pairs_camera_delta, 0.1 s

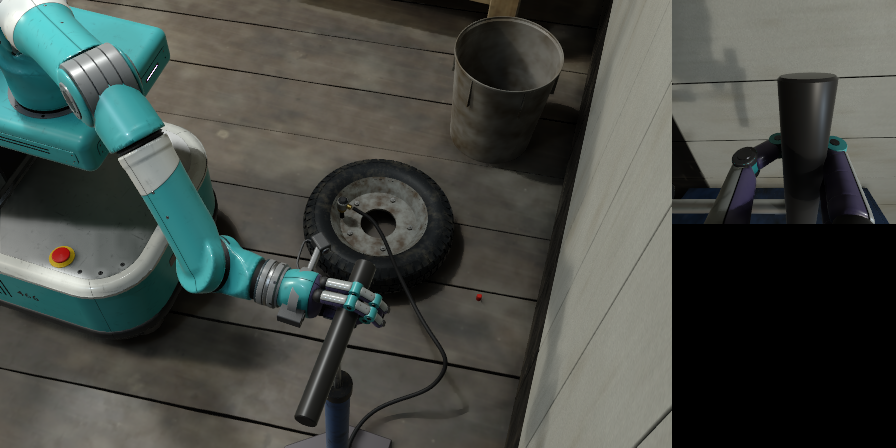R 51 116 977, 94 28 -17, 2 -57 -82, 0, tips 0 7 117, 10 7 122, -10 7 122. Camera 1482, 0 -57 -82

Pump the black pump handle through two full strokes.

position x=+1 y=+11 z=+15 rotation rx=+0.3 ry=+0.8 rz=-0.7 grip=+1 thumb thumb_x=+0 thumb_y=+5 thumb_z=-3 index index_x=+0 index_y=-15 index_z=-6 middle middle_x=+0 middle_y=-16 middle_z=-6
